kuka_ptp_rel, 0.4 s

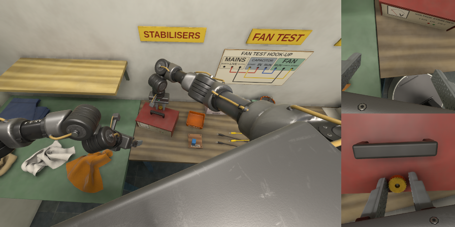R joints 59 6 -52 41 -84 -44 141, 600 -148 110, 0 0 -100, 49 87 0, 33. L joints 71 21 -96 124 -75 -43 -35, 420 65 202, 32 -27 -91, -65 -76 0, 110. Torso joints 909. Base. Head -22 56. Camera 116 -26 792, 51 -20 -83, -37 -93 0

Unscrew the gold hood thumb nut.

R: PTP_REL {A1 -0.05, A2 0.06, A3 0.03, A4 -0.01, A5 -0.02, A6 0.03, A7 0.22}
R: GRIP(0.0)
L: PTP_REL {A1 -0.01, A2 0.01, A3 0.01, A4 -0.03, A5 0.02, A6 0.02, A7 -0.05}
